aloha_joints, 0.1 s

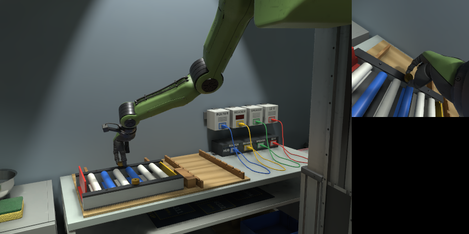R joints 3 37 60 -57 82, 380 -575 78, 0 0 -100, 14 -99 0, 5, tips 6 34 125, 25 62 126, 7 45 70, -10 41 62. Torso joints 925. Base. Camera 438 504 437, -24 -95 -18, -97 25 -3
[0.052, 0.639, 1.039, -0.994, 1.426, 0.05, 0.006, 0.034, 0.125, 0.025, 0.062, 0.126, 0.007, 0.045, 0.070, -0.010, 0.041, 0.062, 0.925, 0.000, 0.000, 0.000]

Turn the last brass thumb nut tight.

[0.052, 0.639, 1.040, -0.996, 1.427, 0.00, 0.017, 0.042, 0.122, 0.018, 0.055, 0.123, 0.007, 0.045, 0.069, -0.010, 0.041, 0.062, 0.925, 0.000, 0.000, 0.000]
